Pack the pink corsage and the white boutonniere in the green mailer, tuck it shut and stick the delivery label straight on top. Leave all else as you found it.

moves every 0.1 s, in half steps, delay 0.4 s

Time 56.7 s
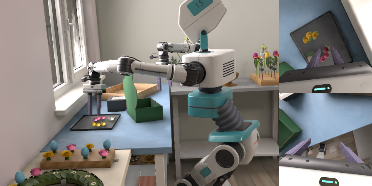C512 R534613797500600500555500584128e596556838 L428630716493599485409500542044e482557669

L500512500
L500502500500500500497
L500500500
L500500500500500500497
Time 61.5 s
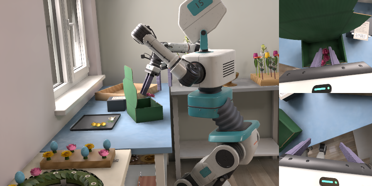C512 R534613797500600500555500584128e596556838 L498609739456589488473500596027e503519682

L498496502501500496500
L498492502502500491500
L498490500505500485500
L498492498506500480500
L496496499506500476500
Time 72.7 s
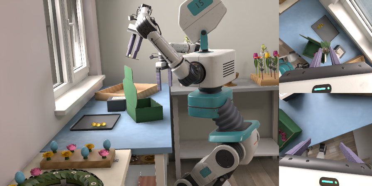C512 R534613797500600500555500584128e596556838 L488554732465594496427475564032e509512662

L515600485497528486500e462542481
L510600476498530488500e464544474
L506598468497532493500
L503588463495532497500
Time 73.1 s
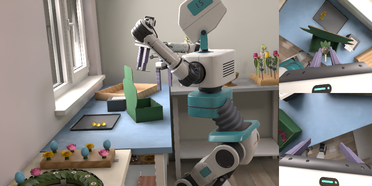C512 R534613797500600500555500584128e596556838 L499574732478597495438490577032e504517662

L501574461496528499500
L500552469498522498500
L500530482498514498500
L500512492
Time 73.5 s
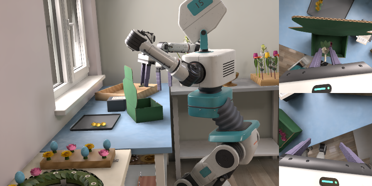C512 R534613797500600500555500584128e596556838 L502597727485599496457497590032e496527656

hold
hold
L496510499
L494526499
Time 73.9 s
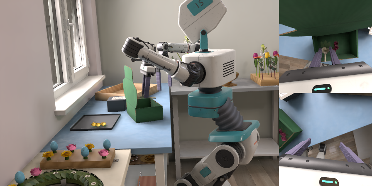C512 R534613797500600500555500584128e596556838 L502609720485599496473499596032e492534651

L491546498
L489560498e489518508
L491566498500502502500
L494564499
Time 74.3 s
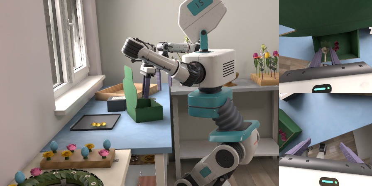C512 R534613797500600500555500584128e596556838 L501610720485599496473500596032e492534651

L498552498500500500500
L500538500
L500530500
L500528500
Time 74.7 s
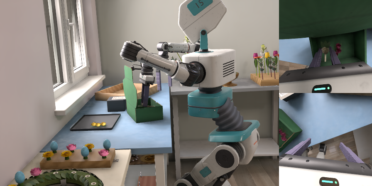C512 R534613797500600500555500584128e596555838 L499622720485599496474500596032e489538652

L500522500
L500516500500500500514
L500508500
hold
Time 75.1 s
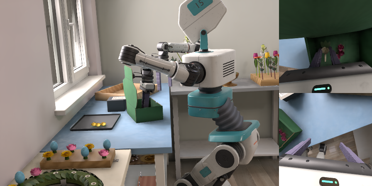C512 R534613797500600500555500584128e596555838 L499632719485599496474500596032e487543654

hold
hold
hold
hold
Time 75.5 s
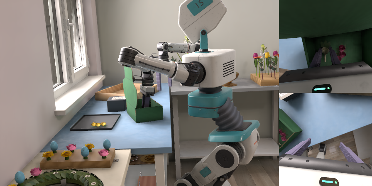C512 R534613797500600500555500584128e596555838 L499636719485599496474500596032e486545655

hold
L501492506500504500500
L505482513500508500500
L509470525502516502500
L514462532502524502500e509476517
L519456533504528499500e511474512
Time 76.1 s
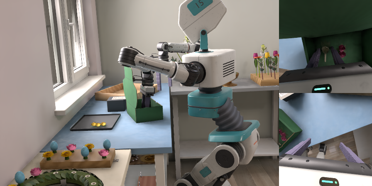C512 R534613797500600500555500584128e596555838 L499636719485599496474500596046e486545655

L520454531506530499500
L521454522506532497500
L521454514505532495500
L522454510507532493500
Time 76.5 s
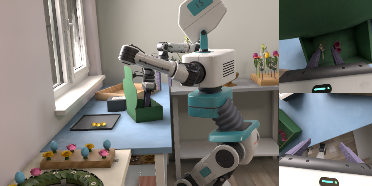C512 R534613797500600500555500584128e596556838 L501630724484599499486499599046e487541658

L524458506507532493500
L523462504507528495500
L521468502506524497500
L514478499504518497500
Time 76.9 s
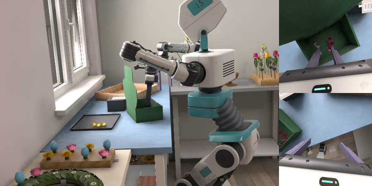C512 R534613797500600500555500584128e596555838 L506619730486599507510494599046e489538656

L508488498502512498500
hold
hold
hold
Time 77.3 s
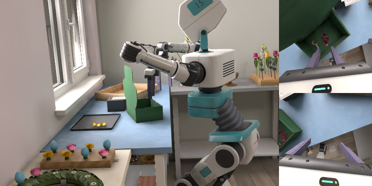C512 R534613797500600500555500584128e596555838 L511611730492599514531489594046e490538651

L500500500 B500500503
B498500513
B496500528
B494500542
R498500498 L500500498 B493500553
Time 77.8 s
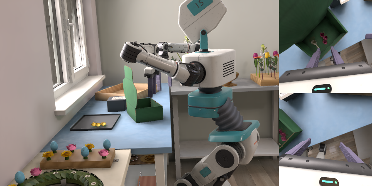C512 R534613797500600500555500584128e596555838 L512609730494599515536488592046e490539650

R498500498 B491499561
B490499568
B490499571
L500500498 B491500570
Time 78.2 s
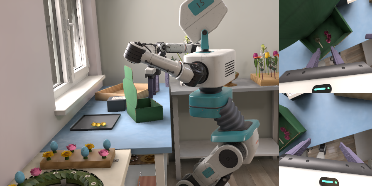C512 R529613791500600500548500588128e588555836 L512609722493599515528488595046e496539640

B491500567
B492499561
B493499552
L500500502 B494500540
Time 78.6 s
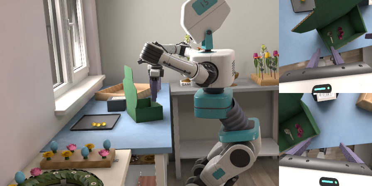C512 R517613772500600500529500596128e565555829 L515609702490599513508488599046e517539618

L499500502 B496500527
R502500501 B498500513
R501500504 L499500504500500500500
hold
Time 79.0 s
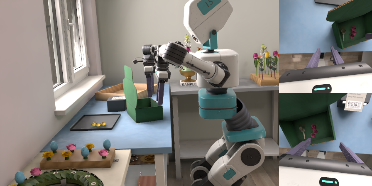C512 R510613753500600500510500599128e547555818 L521609683488599511489488599046e539539602

R500500500
hold
hold
R499494504500504500460 L496498501502504501500
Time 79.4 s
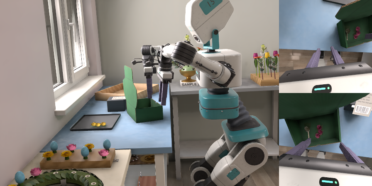C512 R509613748500600500505500600128e542555814 L524609679487599510484488598046e545539598

R495488509500508500460 L491496501502510501500
R491482514500514500460 L484492498503518503500
R490476518502520501500 L477488498505524504500
R490470518501524503460 L473488499506530506500
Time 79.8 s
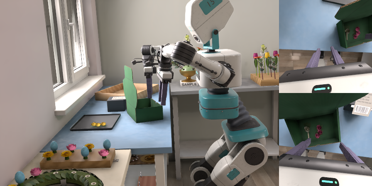C512 R509613748500600500506500600128e542555815 L523609679487599511485487598046e545539598

R492470518499528504460 L471488498506534506488
R491468520497530503460 L469486498506534508500
R488466517495528502460 L469486498506532508500
R486466516493528502479 L471488498506532508500
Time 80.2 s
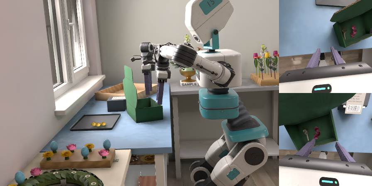C512 R507608751500600501518500598088e544554815 L519607679487598516500484599046e546541596

R486466516494530500500 L473486499507532511500
R485464518492528499500 L471484498506532513500e512508485
R481460517490528499500 L470486500506532513500
R474458519490528499500 L471484503508532513500
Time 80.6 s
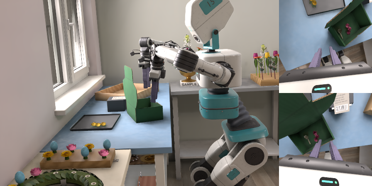C512 R505601755497600498539503592033e546551818 L513604679487596524527480594034e547545593

R470458519492528497500 L473484503508532513500
R466458518495528496500 L473484503508530513500
R462460518496528494500 L473484505507530515500
R458466517496528492500e490472473 L475484504507530515500
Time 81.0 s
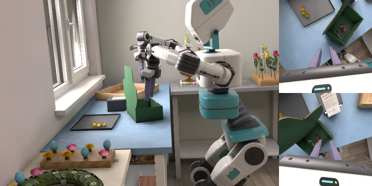C512 R501592759497600491559509580034e549550820 L506601679485593532551480583034e548548590

R456470516499528491500e491460465 L477486505507530515500
R453474513500530494500e484468461 L478484507507530515500
R448484509502530494500 L480486508507530515500
R446494504502528494500 L482488509507530517500
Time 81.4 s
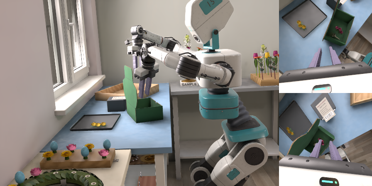C512 R493583763499599487576510565034e548546817 L500597680484590542572482567034e549552589

R447502500502528494500 L485490507507528517500
R452510498501526496500 L487488506507526517500
R459516496501522496500 L489492507505524517500
R470514496501516498500 L492494506504516512500
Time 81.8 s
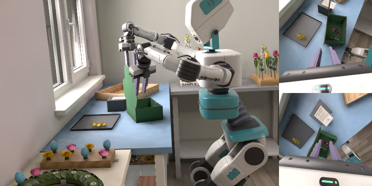C512 R482578766502599487589504546034e544540808 L496594681484585550587488547034e548554588

R480508495500508500500 L497498503504510508500
R491504497500504500500 L499498502
hold
hold
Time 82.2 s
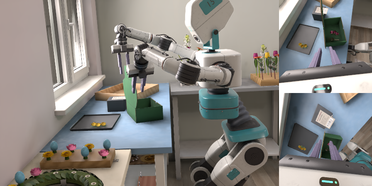C512 R472581765504599487596500529034e537540796 L493592683484581557596498529034e548557587

hold
R500504500 L500508506e499494502
R499512497 L500518513
R499522496 L498528518
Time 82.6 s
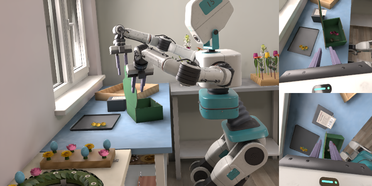C512 R470581765504599487597500526034e535541793 L493591683484580558596500526034e548558587

R499528496500498500500 L494536523
R501532496 L493538527
R502534494 L495538528
R502534494 L495538528500498500500
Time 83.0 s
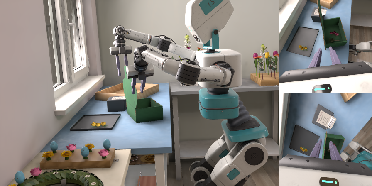C512 R470583764504599487596500526034e535542794 L493594685484580558596500527034e548558587

R499530496500500500466 L493538527499498502466
R501524498 L493530521
R501514498 L497520514500500500500
R500506500 L497508508
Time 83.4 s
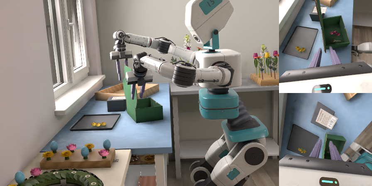C512 R471591763504599487596500527034e535545797 L491602691484580558596500527034e544560590

R500502500
R504500501500508500500 L500500500500494500500
R506500502500518500500 L499500502500486500500e505488498
R508502503500526500500 L499500504500480500500
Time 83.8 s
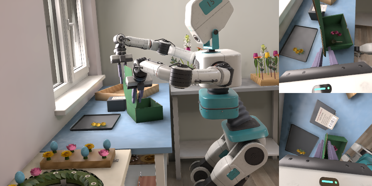C512 R471595763504599487596500527007e535547799 L490608695484580558596500527011e541562593

R509502503499532502500 L499500504500476500500
R511502504499536502500 L501500504500474500500
R511502504500536500500 L500500506500474500500
R509502503498536499500e518490521 L498500506500472500500
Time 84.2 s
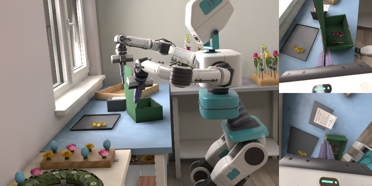C512 R471595763502599487598500518002e536547800 L490608695479580556594500534002e541561593

R512502502499538502500 L498500506499472502500
R512502502499538502500 L499502508499472502500
R513502500499536502500 L497500508500472500500
R511502500499536502500 L497502508500472500500
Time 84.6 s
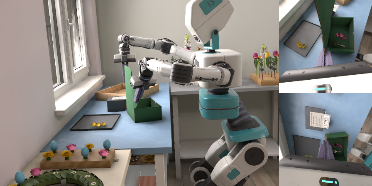C512 R474595764498599486600501491002e540547806 L490608696468580551585501552002e542558593

R511502498497538501500 L497502508499472502500e485476524
R511502498497538501500 L499502508499474502500
R511502498497536501500 L497502508499474502500
R511502498497536503500 L497502509501472503500
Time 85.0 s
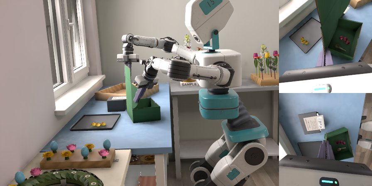C512 R477595764492599487593502464002e544545811 L489608698456579543572502569002e540555596

R512502496499536504500 L497502509501472503500
R512502496497536503500 L499502510501472503500
R510502495497536503500 L497502508501474503500
R510502495497536503500 L497502509501474503500
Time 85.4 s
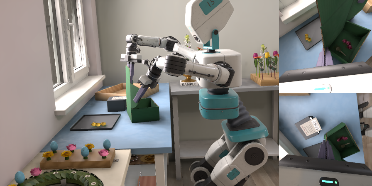C512 R479595764487598488579503439002e547544815 L489608699446577533556503583002e536551602

R511502493496538505500 L497502509501472504500
R511504493496538505500 L497504509502472505500
R509502493496536505500 L497504509502474505500
R509504493496536505500e510486501 L495504509502474505500e485490554
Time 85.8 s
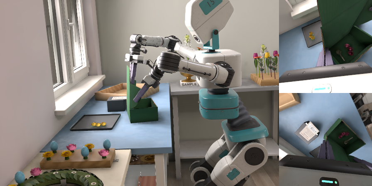C512 R482596763481598491559504419002e550543817 L488609701438575522538504593002e531548611

R509504493496536505500 L495504509502474505500
R509504493496536505500 L495504509502474505500
R509504493495534507500 L495504509504476506500
R513506494495530513500 L495506509504484512500
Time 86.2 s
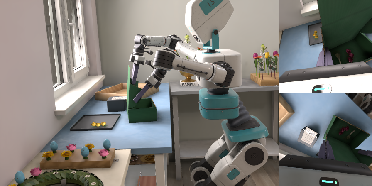C512 R484596761475597495533503406002e552541819 L488609704431572510517503598002e527547622

R517510495495526520500 L494510506502492518500
R522516499497518527500 L495512502502498526500
R525520500500512532500 L496516501500506532500e493510527
R528522499501510534500 L496518501500508532500e493512527
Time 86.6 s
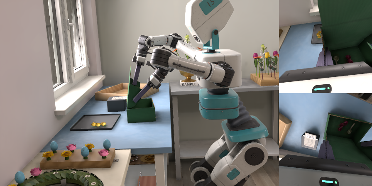C512 R486597760469595498507501400002e554539819 L486610706426568498498500600002e524546634

R524522498501510532500 L494516500500508530500e493518527
R518520498502508526500 L496514501500506525500e492520523
R513516498500506519514 L497512501500504517500e494516517
R507508498 L497506501501502509500e498508512
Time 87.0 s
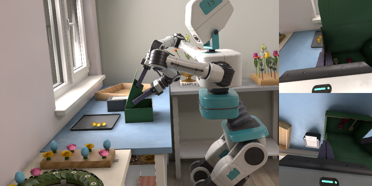C512 R491600759448586502495499400002e560540824 L485612706413549500500499600002e522548640

hold
L500502500
R501502498500500500500
R500500500
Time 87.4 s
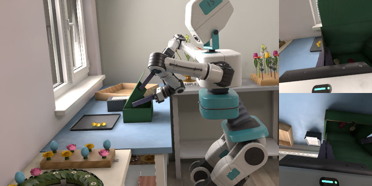C512 R495604759433574505490498401002e562541826 L485615706405532505504498600002e521552646

R502498501502500501540
R506490500503496499540
R516476497503492497540
R529456495504484495540
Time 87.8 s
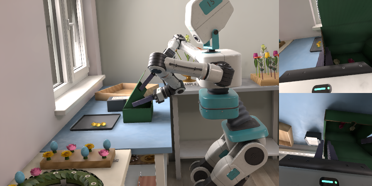C512 R495604758433574505490498401016e561541826 L484615706405532505504498600002e520552647

R538440494506476494540e547484518
R538436494509470493534
R536438494509468493500
R529444495509468493500
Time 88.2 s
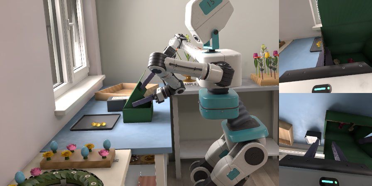C512 R498600758434575503495500400056e563540827 L484615706405532505504498600002e520552647

R523450495509466493500
R517454495508464494500
R512458496508466496500
R508462494507466498500
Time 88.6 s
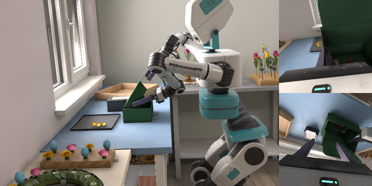C512 R507586757438578493518506402098e573538831 L485615706405532505505498600002e520552647

R504466495506466500500
R499470496506466500500e507504505
R496472494504464501500e504502501
R489472494503464503500
